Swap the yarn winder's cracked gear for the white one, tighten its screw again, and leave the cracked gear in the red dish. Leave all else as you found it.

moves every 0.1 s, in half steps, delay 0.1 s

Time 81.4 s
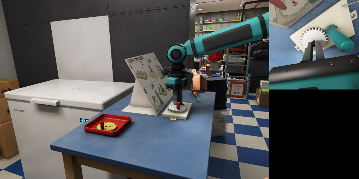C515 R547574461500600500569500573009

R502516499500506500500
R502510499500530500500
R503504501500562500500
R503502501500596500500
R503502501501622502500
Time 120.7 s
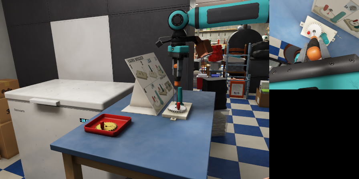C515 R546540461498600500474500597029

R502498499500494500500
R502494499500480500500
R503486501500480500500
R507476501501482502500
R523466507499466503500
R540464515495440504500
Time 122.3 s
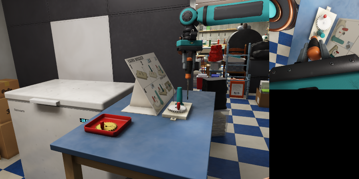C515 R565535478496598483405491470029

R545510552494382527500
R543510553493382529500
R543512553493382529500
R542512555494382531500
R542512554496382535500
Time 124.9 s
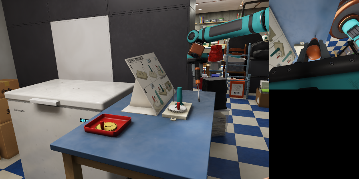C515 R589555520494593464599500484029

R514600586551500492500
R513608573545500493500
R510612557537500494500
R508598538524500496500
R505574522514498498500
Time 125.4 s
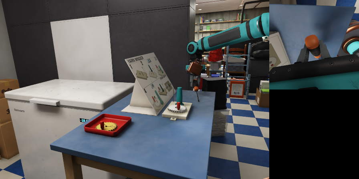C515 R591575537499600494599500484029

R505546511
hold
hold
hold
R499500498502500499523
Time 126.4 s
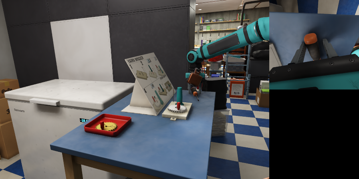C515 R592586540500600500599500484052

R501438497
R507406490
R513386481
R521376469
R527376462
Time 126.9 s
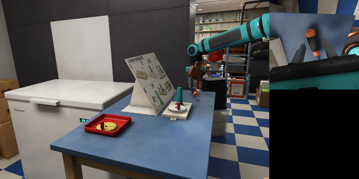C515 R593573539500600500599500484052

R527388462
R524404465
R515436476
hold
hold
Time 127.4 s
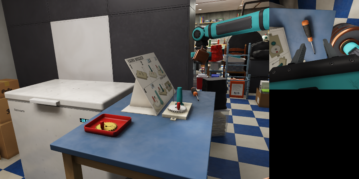C515 R597552532500600500599500484052

hold
R502498499
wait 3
R498498496
hold
hold
R501498497
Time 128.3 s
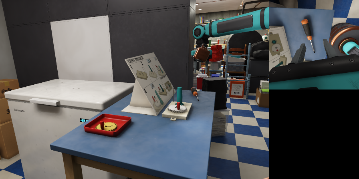C515 R597551531500600500599500484052

hold
hold
hold
hold
hold
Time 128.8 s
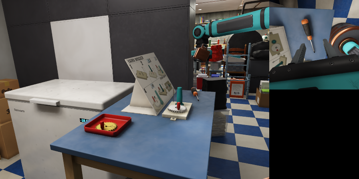C515 R597551531500600500599500484052

hold
hold
hold
hold
hold
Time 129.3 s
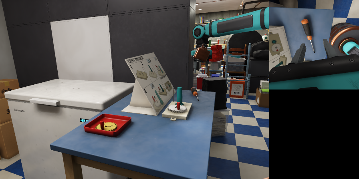C515 R597551531500600500599500484052

done
